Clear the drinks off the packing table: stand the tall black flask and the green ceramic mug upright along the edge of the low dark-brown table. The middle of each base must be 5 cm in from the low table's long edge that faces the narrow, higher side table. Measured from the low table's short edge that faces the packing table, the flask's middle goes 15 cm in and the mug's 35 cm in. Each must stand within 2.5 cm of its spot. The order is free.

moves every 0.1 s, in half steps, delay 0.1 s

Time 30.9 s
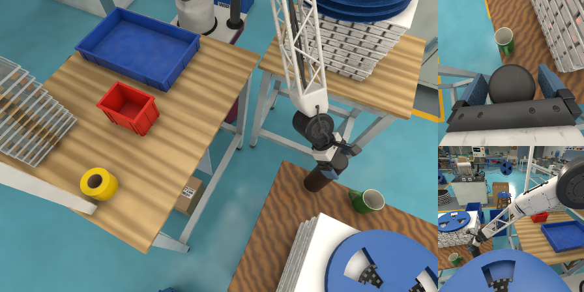C564 R598692323560569458443500418094e518544439

R497494503
R493484504
R484464510
R476446516
R467428521
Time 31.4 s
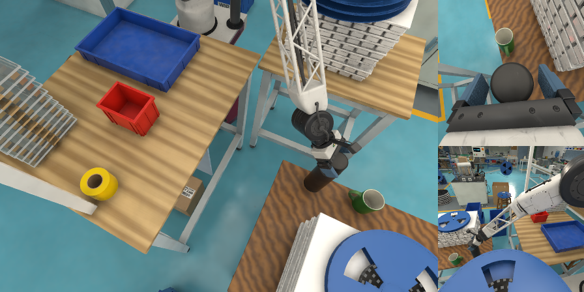C564 R596688325560569458443500418094e517541441

R459420527
R453420530
R455426531
R458440528
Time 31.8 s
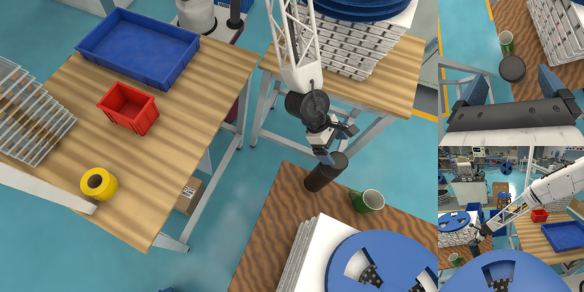C564 R588672330560568458443500418094e509528451

R463452523
R475466517
R484478510
R492492506
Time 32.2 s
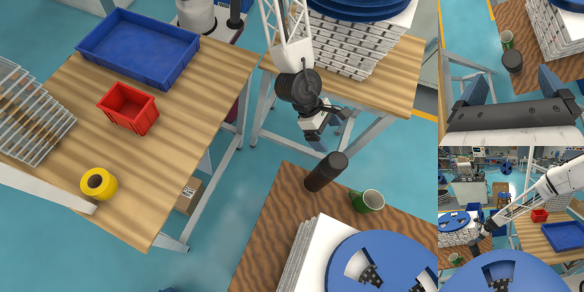C564 R580661335560569458443500418094e503520460

R497498503
hold
hold
hold
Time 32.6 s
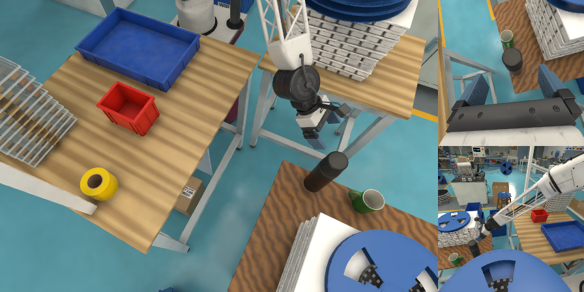C564 R579660336560569458443500418094e502519461

hold
hold
hold
hold
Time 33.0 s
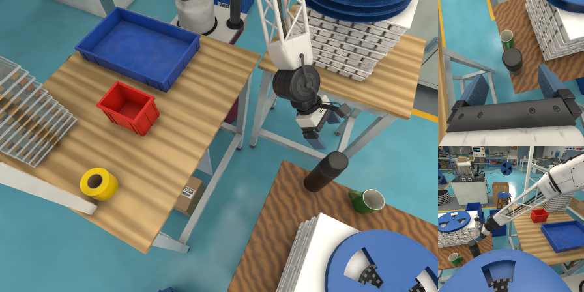C564 R579660336560569458443500418094e502519461

hold
hold
hold
hold
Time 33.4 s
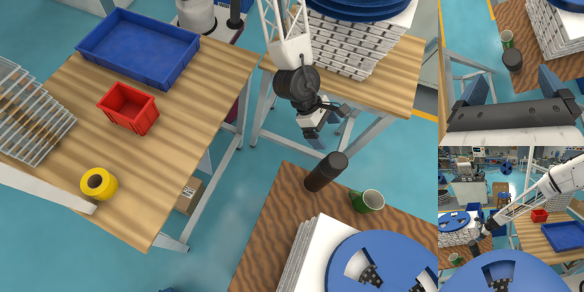C564 R579660336560569458443500418094e502519461

done
